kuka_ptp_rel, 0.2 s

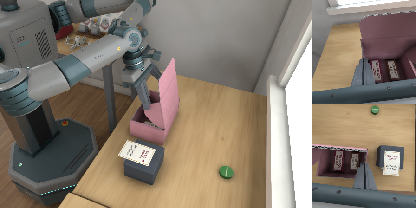R joints 100 20 -84 87 84 -92 66, 708 -53 980, 29 1 -96, 2 -100 -1, 2. L joints 106 31 -98 118 57 -88 99, 683 131 977, 69 11 -71, 17 -99 1, 2. Torso joints 579. Base. Camera 989 -641 1564, -29 69 -66, 90 42 5

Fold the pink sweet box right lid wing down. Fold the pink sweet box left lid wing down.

R: PTP_REL {A1 -1.43, A2 3.55, A3 -2.57, A4 13.39, A5 -11.99, A6 3.41, A7 11.00}
R: GRIP(0.0)
L: PTP_REL {A1 -3.43, A2 -1.92, A3 -5.78, A4 7.29, A5 -16.25, A6 -7.25, A7 10.25}
L: GRIP(0.0)
